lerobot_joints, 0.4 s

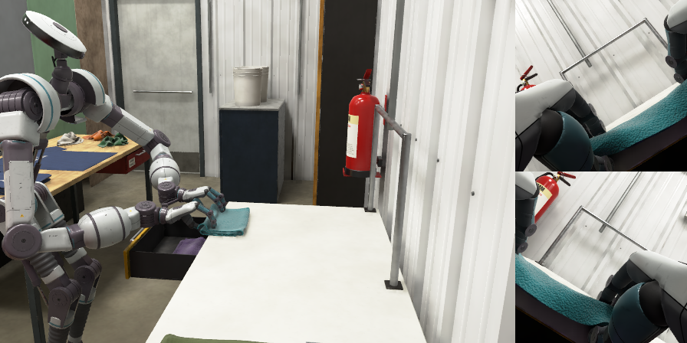R joints 29 28 -42 109 -54 -41 79, 704 -68 816, 76 6 -64, 64 5 77, 16, tips 22 39 154, 30 76 155, 6 76 155. L joints 61 46 -83 111 -48 -63 106, 702 110 817, 76 -7 -65, -65 6 -76, 18, tips 22 -38 153, 30 -75 155, 6 -76 155. Torso joints 486. Base. Camera 1114 -1736 1502, -13 96 -26, 99 13 0
{"right_j1.pos": 29.4, "right_j2.pos": 27.6, "right_j3.pos": -41.6, "right_j4.pos": 109.0, "right_j5.pos": -54.3, "right_j6.pos": -41.3, "right_j7.pos": 78.8, "right_grip.pos": 14, "right_thumb_x.pos": 21.6, "right_thumb_y.pos": 39.0, "right_thumb_z.pos": 153.6, "right_index_x.pos": 30.1, "right_index_y.pos": 75.7, "right_index_z.pos": 154.8, "right_middle_x.pos": 6.2, "right_middle_y.pos": 75.5, "right_middle_z.pos": 154.7, "left_j1.pos": 60.8, "left_j2.pos": 46.3, "left_j3.pos": -83.2, "left_j4.pos": 110.6, "left_j5.pos": -48.4, "left_j6.pos": -63.2, "left_j7.pos": 105.6, "left_grip.pos": 15, "left_thumb_x.pos": 21.7, "left_thumb_y.pos": -37.7, "left_thumb_z.pos": 153.4, "left_index_x.pos": 29.5, "left_index_y.pos": -75.5, "left_index_z.pos": 154.9, "left_middle_x.pos": 6.2, "left_middle_y.pos": -75.8, "left_middle_z.pos": 154.7, "t1.pos": 486.0, "forward.pos": 0.0, "left.pos": 0.0, "turn_left.pos": 0.0}

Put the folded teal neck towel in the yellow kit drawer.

{"right_j1.pos": 29.1, "right_j2.pos": 27.5, "right_j3.pos": -41.5, "right_j4.pos": 108.8, "right_j5.pos": -54.9, "right_j6.pos": -41.1, "right_j7.pos": 79.3, "right_grip.pos": 0, "right_thumb_x.pos": 24.6, "right_thumb_y.pos": 71.3, "right_thumb_z.pos": 141.3, "right_index_x.pos": 29.1, "right_index_y.pos": 53.5, "right_index_z.pos": 146.7, "right_middle_x.pos": 6.2, "right_middle_y.pos": 64.3, "right_middle_z.pos": 149.5, "left_j1.pos": 60.5, "left_j2.pos": 46.4, "left_j3.pos": -83.2, "left_j4.pos": 110.5, "left_j5.pos": -48.8, "left_j6.pos": -63.3, "left_j7.pos": 105.8, "left_grip.pos": 0, "left_thumb_x.pos": 22.3, "left_thumb_y.pos": -51.5, "left_thumb_z.pos": 150.5, "left_index_x.pos": 29.5, "left_index_y.pos": -64.6, "left_index_z.pos": 152.2, "left_middle_x.pos": 6.2, "left_middle_y.pos": -68.6, "left_middle_z.pos": 153.1, "t1.pos": 486.1, "forward.pos": -0.1, "left.pos": -0.2, "turn_left.pos": 0.0}
